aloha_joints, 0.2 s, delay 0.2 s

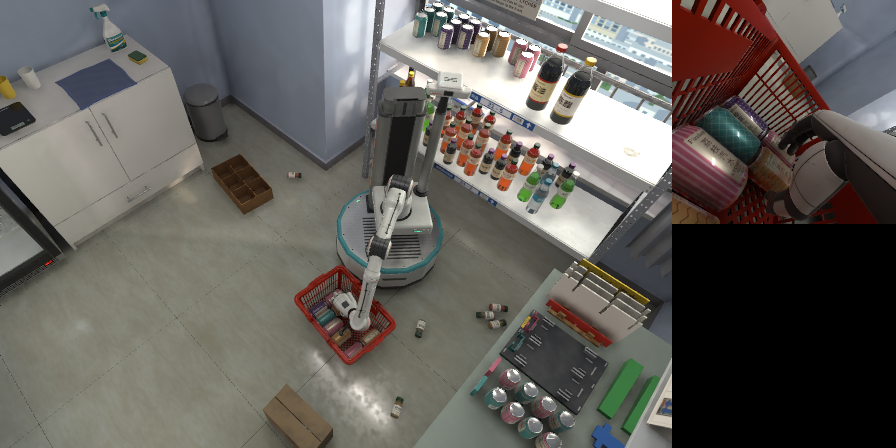R joints 22 92 57 -63 94 113, 427 -304 86, -36 6 -93, -77 -58 27, 78, tips 21 17 176, 34 116 178, 9 117 178, -14 57 94, -31 55 85. Torso joints 96. Base. Camera 1482 -395 2333, -59 3 -81, 4 100 1
[0.387, 1.610, 0.996, -1.102, 1.632, 1.965, 0.57, 0.021, 0.017, 0.176, 0.034, 0.116, 0.178, 0.009, 0.117, 0.178, -0.014, 0.057, 0.094, -0.031, 0.055, 0.085, 0.096, 0.000, 0.000, 0.000]

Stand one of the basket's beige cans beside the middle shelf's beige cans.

[0.387, 1.680, 0.914, -1.101, 1.636, 1.958, 0.57, 0.021, 0.017, 0.176, 0.034, 0.116, 0.178, 0.009, 0.117, 0.178, -0.015, 0.057, 0.094, -0.030, 0.055, 0.085, 0.096, 0.000, 0.000, -0.001]
